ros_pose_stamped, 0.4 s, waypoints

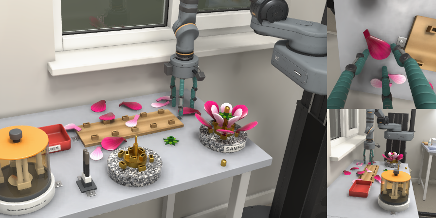R 440 -144 20, -6 -1 -100, 43 90 -4, 64. Base. Camera 950 1155 746, -28 -84 -47, -96 28 7
pose: {position: {x: 0.4398, y: -0.1436, z: 0.0195}, orientation: {x: -0.222, y: -0.975, z: 0.012, w: 0.029}}
gripper: {position: 0.0635}
base: {forward: 0.0000, left: 0.0000, turn_left: 0.000}

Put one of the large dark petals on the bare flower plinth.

pose: {position: {x: 0.4426, y: -0.1404, z: 0.0563}, orientation: {x: -0.217, y: -0.976, z: 0.012, w: 0.029}}
gripper: {position: 0.0517}
